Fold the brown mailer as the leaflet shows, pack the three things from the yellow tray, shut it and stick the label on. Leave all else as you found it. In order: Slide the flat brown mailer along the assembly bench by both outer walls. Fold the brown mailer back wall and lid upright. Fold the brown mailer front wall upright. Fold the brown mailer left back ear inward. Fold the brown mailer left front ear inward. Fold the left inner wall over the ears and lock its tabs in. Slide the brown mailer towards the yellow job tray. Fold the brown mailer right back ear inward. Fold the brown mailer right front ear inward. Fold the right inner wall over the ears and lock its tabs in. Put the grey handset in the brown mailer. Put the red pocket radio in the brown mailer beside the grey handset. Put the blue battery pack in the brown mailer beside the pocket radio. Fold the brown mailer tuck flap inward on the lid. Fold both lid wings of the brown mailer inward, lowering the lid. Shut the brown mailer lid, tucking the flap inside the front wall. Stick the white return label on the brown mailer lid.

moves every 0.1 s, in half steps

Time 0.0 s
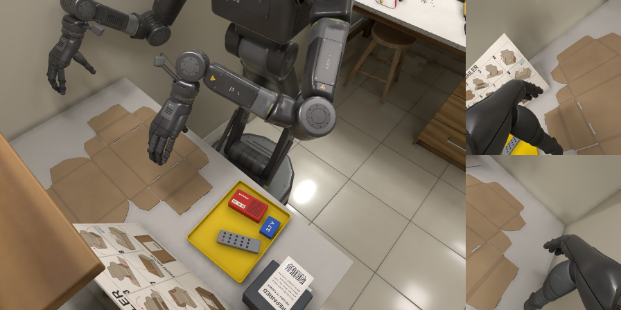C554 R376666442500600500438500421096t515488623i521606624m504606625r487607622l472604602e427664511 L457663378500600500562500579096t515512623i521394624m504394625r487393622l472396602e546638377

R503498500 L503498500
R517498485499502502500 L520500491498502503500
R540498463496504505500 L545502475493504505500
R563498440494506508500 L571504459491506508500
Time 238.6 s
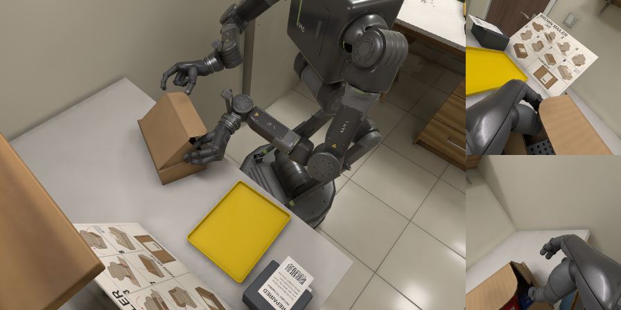C554 R451677444454544423412490547064t515507625i524586626m506586625r490540566l479539560e499674547 L467686384408528473472501596000t518459624i524446627m506447624r490456556l478458550e568689382

R483470524527470493500 L498506502502496498500i494517493e498506516
R486474521523474494500 Lt501466481i491514494
R488482515519482496500
R493488507510490499500 Lt502466481i494517493
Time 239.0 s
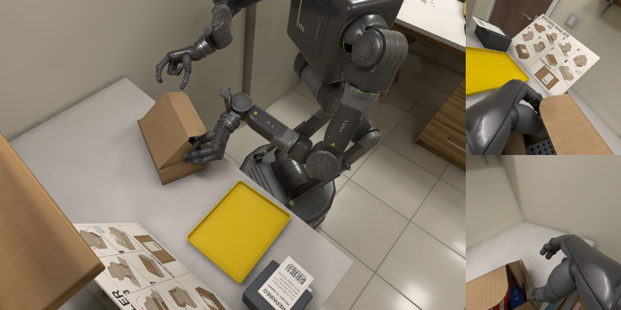C554 R448672449472561426404487526064t515507625i524586626m506586625r490540566l479539560e493662555 L467686384409529471470501595000t519459624i526446627m506447624r490456556l478458550e567690384

hold
hold
hold
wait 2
R499502494
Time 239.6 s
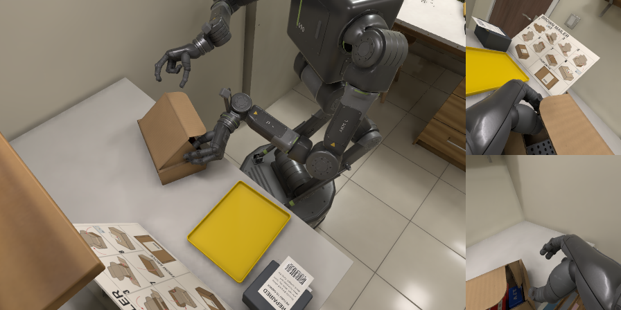C554 R448672450473562426404486524064t515507625i524586626m506586625r490540566l479539560e492661556 L467686384409529471470501595000t519459624i525446627m506447624r490456556l478458550e567690384

hold
hold
hold
R502490484508492497500
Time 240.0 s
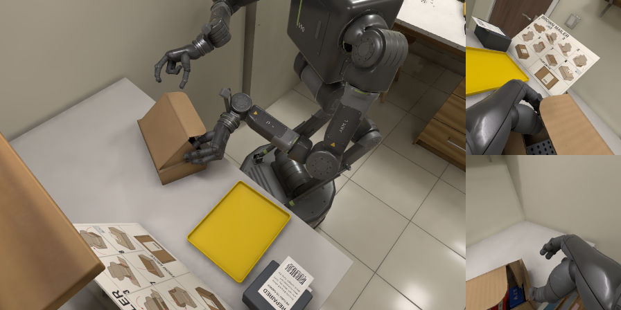C554 R448672449473562426404486524064t515507625i524586626m506586625r490540566l479539560e492661555 L467686384409528471470501595000t519459624i525446627m506447624r490456556l478458550e567690384

R503482468517482494500
R505476456523476492500
R505474452525474491500
R505472450525472491500
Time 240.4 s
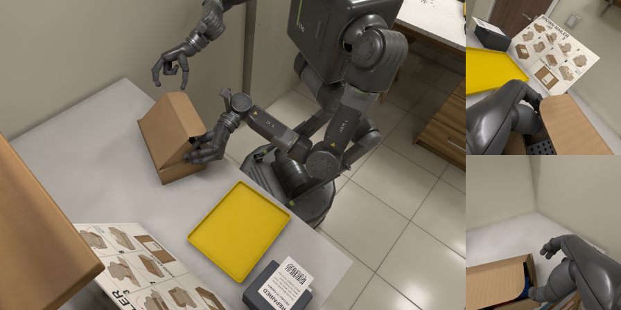C554 R449668440489574434401490505064t515507625i524586626m506586625r490540566l479539560e485656549 L467686384409528471470501595000t519459624i525446627m506447624r490456556l478458550e567690384

R505472450525472491500e453450449
R507472450527472491500
R508472449527472491500
R508472449527472489500
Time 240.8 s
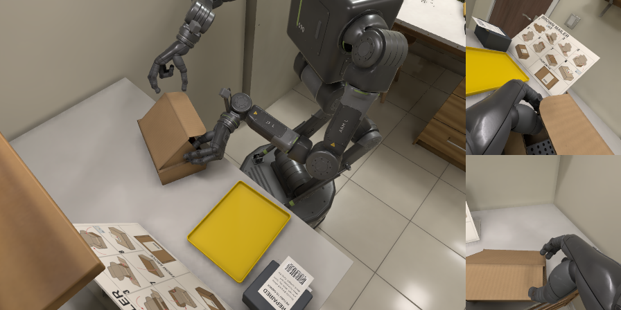C554 R452663431507586449401498483064t515507625i524586626m506586625r490540566l479539560e475646537 L467686384409529471470501595000t519459624i525446627m506447624r490456556l478458550e567690384

R508472449525472491500
R508472449525472491500
R510476447525472491500
R515482435523474490500
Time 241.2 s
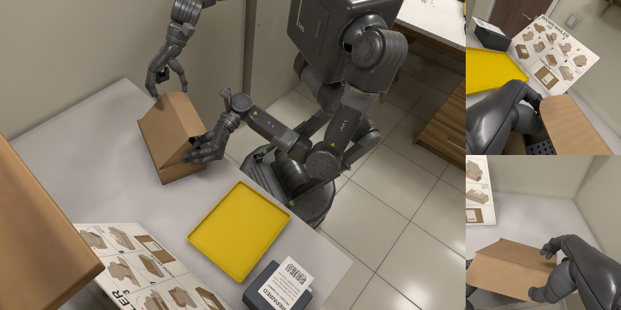C554 R453659422520592466406508467064t515507625i524586626m506586625r490540566l479539560e470637522 L467686384409529471470501595000t519459624i525446627m506447624r490456556l478458550e567690384

R522494422521478492500
R531514413515486496500
R536530411506494499500e511496413 Li495516494
R532534423
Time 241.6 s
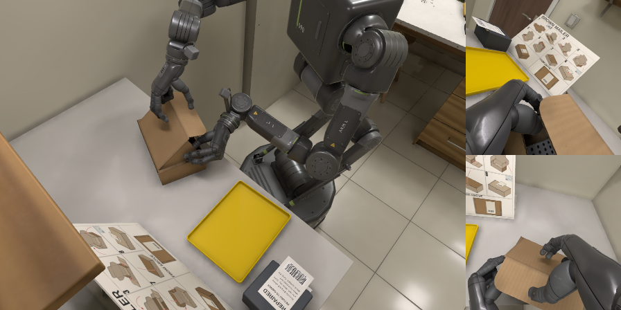C554 R460662403527594479411517457064t515507625i524586626m506586625r490540566l479539560e471633502 L467686384409528471470501595000t519459624i525446627m506447624r490456556l478458550e567690384

R524526442500500502500
R513514469 L500506502
R505504490
hold
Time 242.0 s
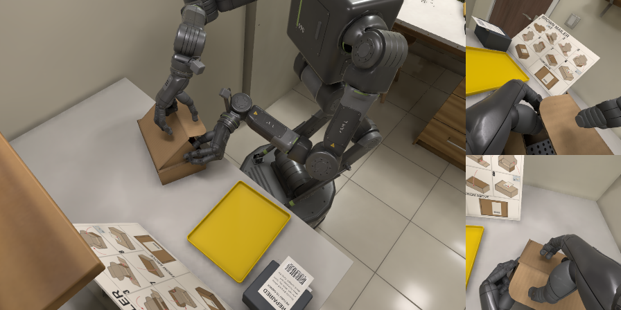C554 R463665397527594479411516457064t515507625i524586626m506586625r490540566l479539560e473634495 L467686384409528471470501595000t519459624i525446627m506447624r490456556l478458550e567690384

Lt502465480
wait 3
R500496504
hold
hold
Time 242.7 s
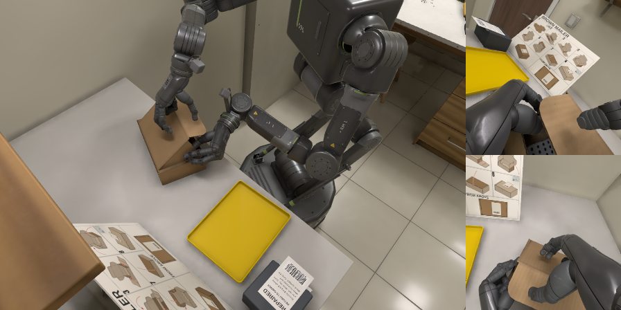C554 R463664397527594479411516458064t515507625i524586626m506586625r490540566l479539560e472634496 L467686384409528471470501595000t519459624i525446627m506447624r490456556l478458550e567690384

R502498500
hold
L500498500500500500500
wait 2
Lt502465480i496515494
L502498502500500500500
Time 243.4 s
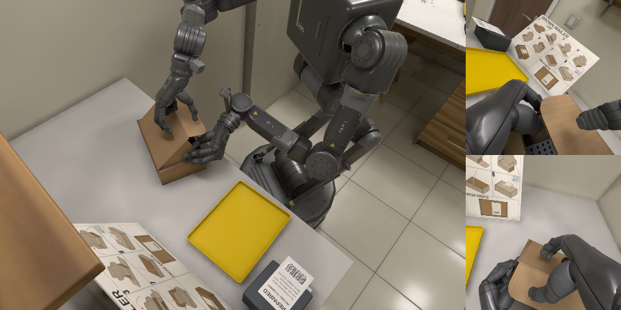C554 R463664397527594479411516457064t515507625i524586626m506586625r490540566l479539560e472634496 L467685384409528471470501595000t519459624i525446627m506447624r490456556l478458550e567690384

hold
Li495513495
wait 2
R506508501498498502500 L500502500t500482492i498507498m499508496
R510516499498498504500 L500508502502500498500t500501500i500501500m500501500
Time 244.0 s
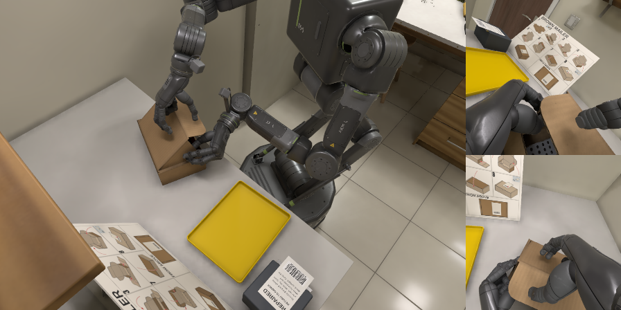C554 R463665397527594479411515457064t515507625i524586626m506586625r490540566l479539560e473634496 L467685384409528471470501595000t519458623i526445627m506446624r490456556l478458550e567690384

R512522499498498504500 L502508502t500501500i500499500m500499500
R510518497498498504500 Lt500502500i500499500m500499500
R506514499 Lt499501500i501495501m500498500
R502504500 Lt499502500i500496500m500497500
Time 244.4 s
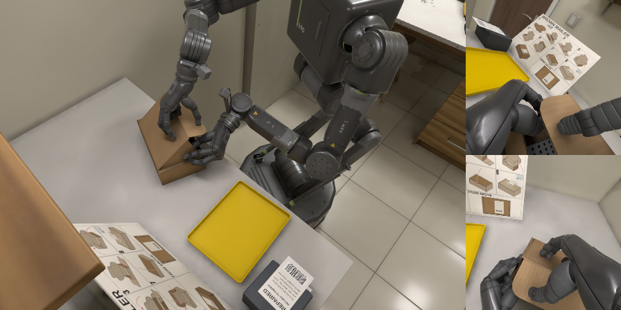C554 R465669396524594478411512456064t515507625i524586626m506586625r490540566l479539560e473637496 L467686384409530471470501595002t519462624i526445627m506445625r490456555l478458550e567690384

Lt498508500i500488499m500491500r500502503l501502502
Rt500503500i500499500m500498500l500500499 L504504502t497515500i499487499m500486500r500502504l501502505
Rt500507500i500497500m500496500r500501498l500500498 L517498506t497518500i500483497m500483500r500502508e519508510
Rr500500497l500500497 L535490510t498519500i499484498m500482500r500502507l500501506e536516518
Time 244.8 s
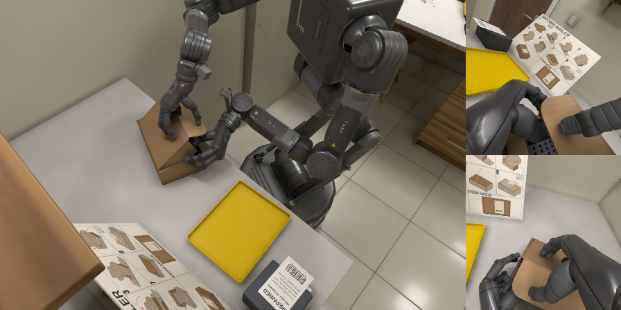C554 R465669396524594478411512456062t515509625i524585626m507586625r490540565l479539559e473637496 L468686385409530471470501595028t517475624i526432626m506431625r490459560l479460554e569691385

L563476517t499511500i498488499m500489500r500503508e553516516
Rr500500497l501501497 L579466516498502502500t499506500r500501504l500501504e569516517
Rt499500500i500501500m499499500r500500497 L560468500490512497500e568504489
Rt500498500i500502500m499500500r500501498l500501498 L530478481481524490500
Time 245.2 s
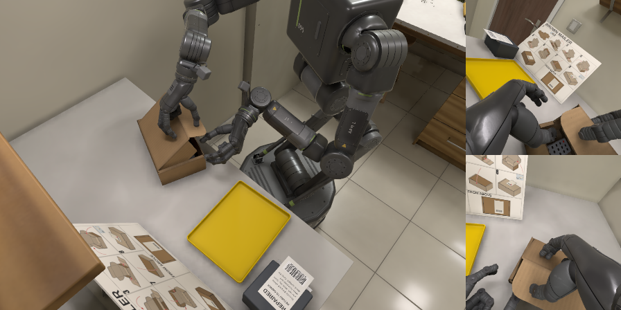C554 R465669397524594478411512456057t515513625i524583626m507585625r490540561l479540556e473637496 L481681387408530474473503596051t515486624i524420625m506420625r490461566l478461559e581693387

Rt500497500 L506484466477530488500
Rt500497500r499501501l500500501 L496488463477530488500
Rt500497500i500501500 L492488465477530488500
Rr500500502l500500502 L494488465477530488500
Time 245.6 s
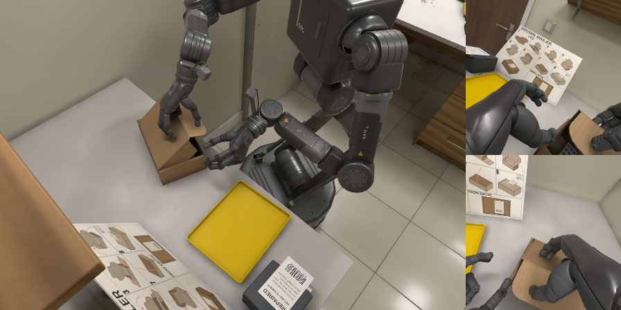C554 R465669396524594478411512456061t515510625i524585626m506585625r490541561l479540556e473637496 L481678380407536488496521598051t515486624i524420625m506420625r490460566l478461560e589686370

Ri500501500m500501500r500500502 L494488465477530488500e527440418
Rt500499500l500499502 L494488465477530488500e525432418
Rr500500502 L492488465477530486500
L492488465477530486500
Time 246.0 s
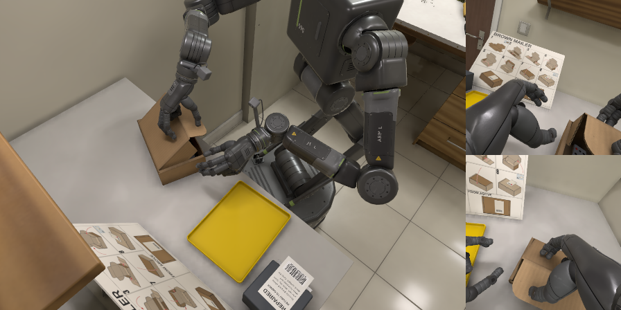C554 R465669396524594478411513456063t515508625i524586626m506586625r490541563l478539557e473637496 L480677374409542500516534593051t515486624i524420625m506420625r490460566l478461560e594673354

Rt500502500i500499500m500498500r500499500l501500500 L491488467477530488500
Rt500505500i500498500m500497500r500500498l501501498 L489488471477530488500
Rr500500497 L484492478479530486500
Rt500503500r500500497l500500498 L480498484477530486500
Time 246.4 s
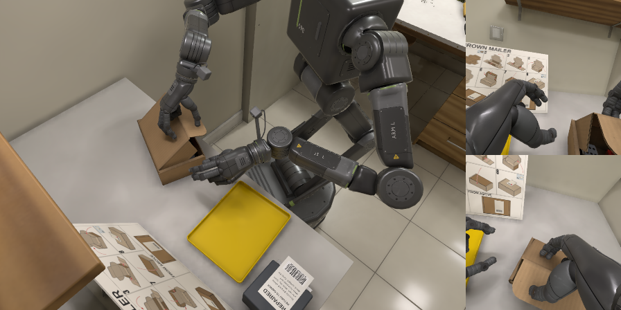C554 R465669396525594478411513456059t515510625i524584626m506585625r490541562l479540557e473637496 L477676367416553513542546578051t515486624i524420625m506420625r490460566l478461560e597659344

Rt500501500m500499500r500501498l500500498 L475502491477530488500
Rt500499500i500501500l500500499 L470504497477530487500
Rr500500501 L470506501479530488500
Rt500498500l500500501 L468506501477530487500
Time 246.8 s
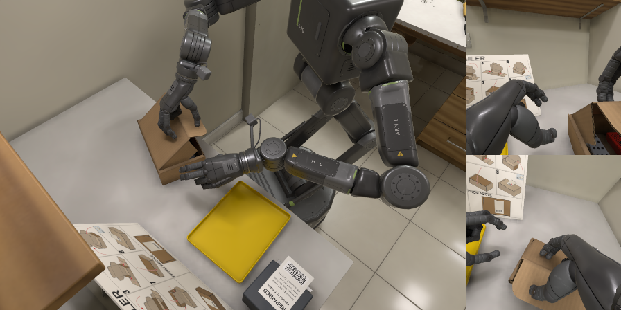C554 R465669396525594478411513456060t515510625i524585626m506585625r490541561l479540555e473637496 L471677365426563521562553559051t515486624i524420625m506420625r490460566l478461560e594652340

Ri500501500r500500502l500500502 L468506503477532486500
Rr500500502 L468506503477530486500
Rt500499500m500501500l501500502 L468506503477530487500
Rt500499500 L468506503477530488500
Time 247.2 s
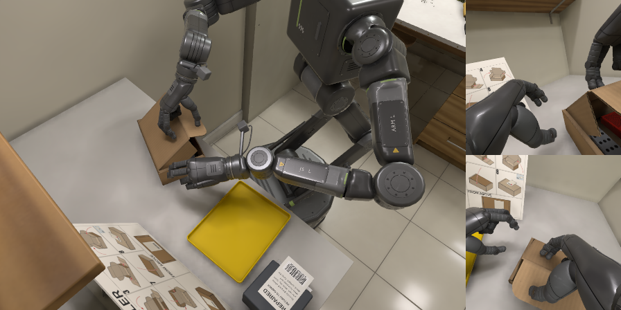C554 R465669396524594478411513456061t515509625i524586626m506585625r490541563l479540557e473637496 L465680366438574525577553534051t515486624i524420625m506420625r490460566l478461560e586645336

Rr500500501 L468504503477530486500
L467506505477530486500
Rm500499500 L467506505477530488500
Rt500501500i500499500 L467506507477530488500
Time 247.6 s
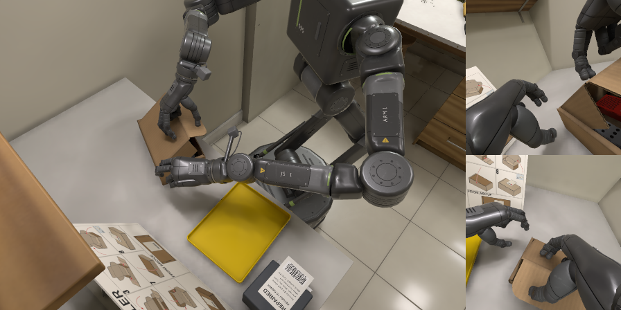C554 R465669396525594478411513456062t515509625i524586626m506586625r490541564l479540558e473637497 L458682366451583525587549508051t515486624i524420625m506420625r490460566l478461560e574632334

Rt500502500m500498500r500500499 L467506505477530488500
Rt500503500l500500499 L468506503477530486500
Rt500502500r500500498 L468506503477530486500
Rt500501500 L470506503477530486500e411420543
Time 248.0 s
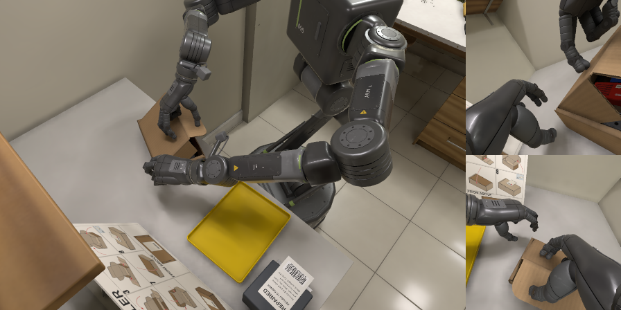C554 R465669396525594478411513456060t515510625i524585626m506585625r490541563l479540557e473637497 L451684367464591520590540481051t515486624i524420625m506420625r490460566l478461560e556612337

L471516507477528488500e417452543
Rt500499500m500499500r500500501 L473528511479526488500e423474546
L482542522487516493500
Ri500501500l500500501 L493556529492508495500
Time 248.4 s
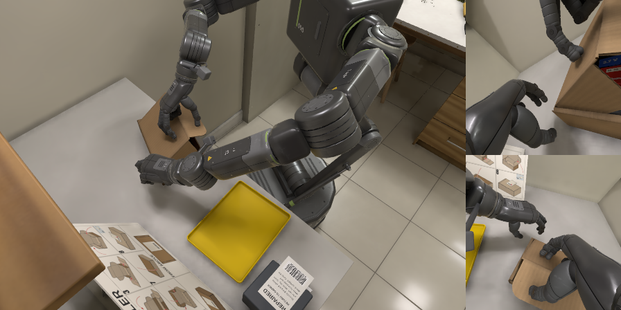C554 R465669396525594478411513456060t515509625i524585626m507585625r490541563l479540557e473637496 L445690368474596513587529461051t515486624i524420625m506420625r490460566l478461560e541606346

L505550531
Rr500500501 L509530525
L510514515
Rl500500501
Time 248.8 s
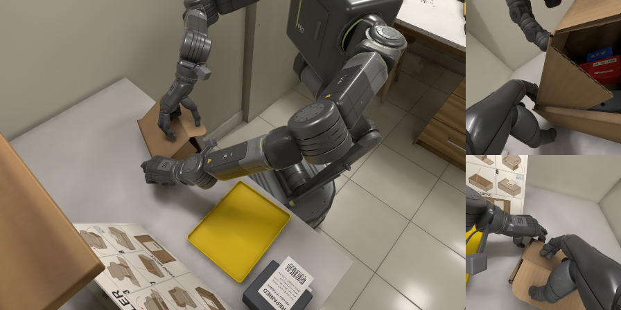C554 R465669396524594478411513456061t516509625i524586626m506585625r490541564l479540558e473637496 L447698373475596512587528460051t515486624i524420625m506420625r490460566l478461560e540612346

hold
hold
R500508502495500510500
R500516502490500519500r500500501
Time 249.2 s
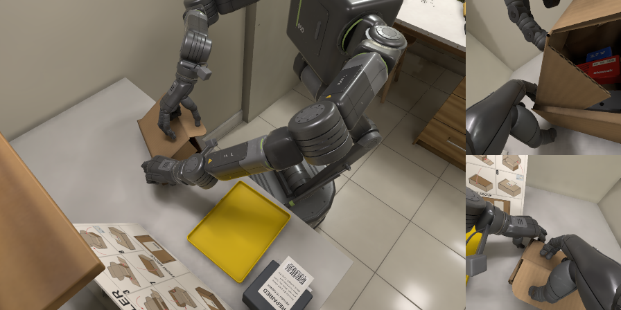C554 R465670396522595477411510456062t515509625i524586626m506585625r490541564l478540559e473637497 L447698373475596512587528460051t515486624i524420625m506420625r490460566l478461560e540612346

R496520500490500519500
R492520497492500515500
R485518494i500499500
R479520492500502500500t500503500m500499500r500500499l501500499
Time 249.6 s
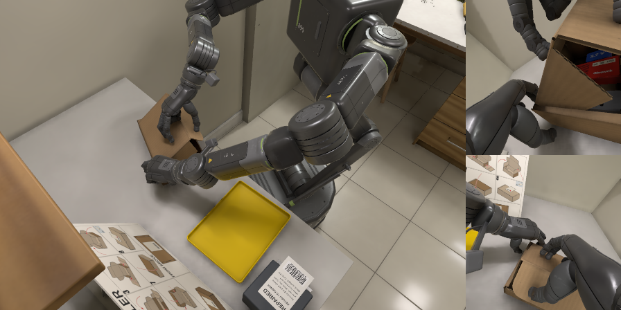C554 R463673395513595472411498455063t515507625i524586626m506584625r490541565l478540559e474641499 L447698373475596512587528460051t515486624i524420625m506420625r490460566l478461560e540612346

R475518489505502492500t500501500i500501500m500502500r500499501l500500501
R475516489505500488500t499502500i500501500
R485516494502500496500t499504500
R496516502497500506500
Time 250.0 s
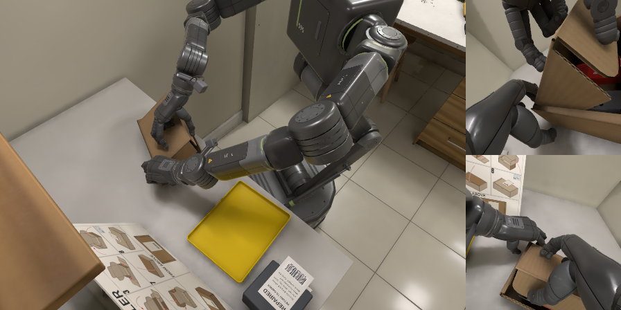C554 R459677393517595474411504455069t515502624i524586626m507586625r491540566l478539559e475641496 L447698373475596513587528460052t515486624i524420625m506420625r490460566l478461560e540612346

R505516507493500513500t500508500 Li500501500
R507516509490502515500t500509500e500516520
R505512507495502512500t500510500
Rt500510501
